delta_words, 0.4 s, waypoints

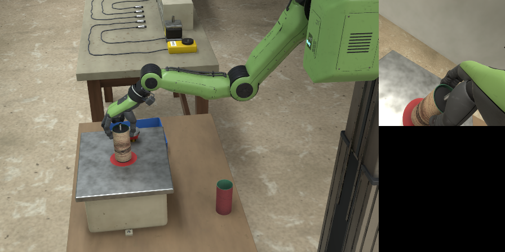R -224 880 1309, 0 100 0, -100 0 -5, 48, tips 15 15 124, 24 78 125, 6 79 125, -10 40 62. Base. Camera 1170, 0 55 84, 100 0 0

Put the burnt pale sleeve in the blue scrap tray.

R left 1 up 64 away 1 tipright 1 close 15t500517497i500490499m500490498r500501495 B500500500
